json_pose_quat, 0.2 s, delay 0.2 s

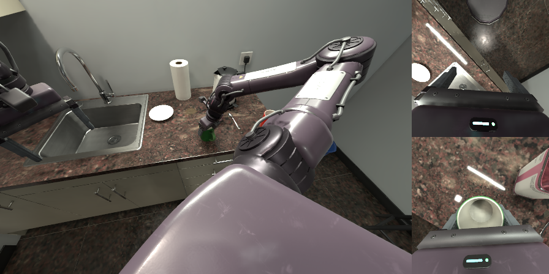R 374 -473 56, 33 -6 -94, -17 -98 0, 80. L 510 -45 314, 0 0 -100, 0 100 0, 110. Camera 98 -67 581, 36 -53 -77, -83 -56 0
{"right": {"position": [0.374, -0.473, 0.056], "rotation": [0.015, 0.981, -0.086, 0.172], "gripper": 0.080}, "left": {"position": [0.510, -0.045, 0.314], "rotation": [0.001, 0.000, -1.000, -0.001], "gripper": 0.110}}

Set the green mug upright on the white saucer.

{"right": {"position": [0.377, -0.473, 0.067], "rotation": [0.016, 0.981, -0.086, 0.172], "gripper": 0.070}}
